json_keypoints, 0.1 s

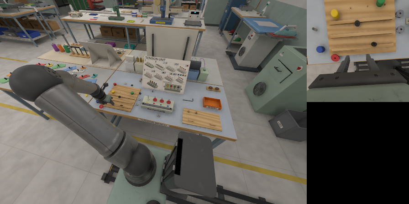R 426 -357 82, 1 -30 -96, -100 -1 0, 51. Base. Camera -48 76 736, 16 -62 -77, -97 -25 0
{"arm": {"points": [424.8, -321.0, 196.7, 460.9, -356.0, 82.2, 390.2, -357.0, 82.0]}, "base": [0.0, 0.0, 0.000]}

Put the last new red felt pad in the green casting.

{"arm": {"points": [476.3, -304.3, 190.2, 512.5, -343.4, 77.1, 441.8, -344.4, 76.9]}}
